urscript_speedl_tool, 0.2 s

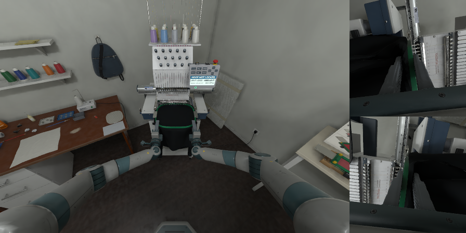R 147 688 654, -1 0 100, 0 100 0, 22. L -135 688 652, -2 0 100, 0 -100 0, 25. Base. Head 0 43. Camera 868, 0 69 73, 100 0 0

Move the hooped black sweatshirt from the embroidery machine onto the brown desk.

speedl(in_tool([-0.005, -0.001, -0.024, 0.04, 0.03, 0.03]), a=5) # right
rq_move(255) # right
speedl(in_tool([-0.001, -0.001, -0.025, 0.00, 0.00, 0.00]), a=5) # left
rq_move(255) # left
set_base([0.000, 0.000, 0.00])
set_head([0.00, 0.00])
